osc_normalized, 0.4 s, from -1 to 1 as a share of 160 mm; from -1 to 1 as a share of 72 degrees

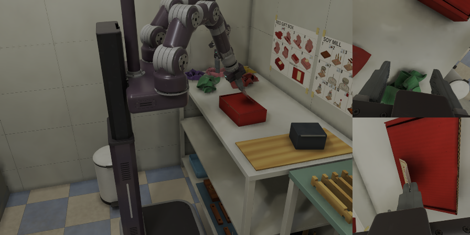R 482 119 154, 44 3 -90, -89 -7 -45, 0. L 478 372 169, 1 -6 -100, -94 -34 1, 72. Base. Camera -143 -1238 768, 18 87 -47, 97 -22 -3

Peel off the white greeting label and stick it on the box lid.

[-0.146, -0.010, -0.259, 0.000, 0.032, 0.000, 1.00, 0.000, 0.000, 0.000, 0.000, 0.000, 0.000, -0.52, 0.000, 0.000, 0.000]
